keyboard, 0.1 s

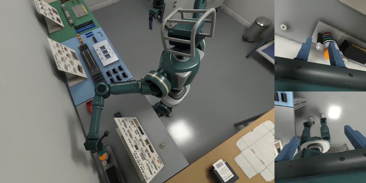R 103 652 854, 0 100 0, 65 0 76, 110. L -273 965 67, 0 100 1, 64 1 -77, 40. Base. Camera 2004, -4 90 44, 100 5 0

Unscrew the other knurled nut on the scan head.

L> d2 r8 s14 e11
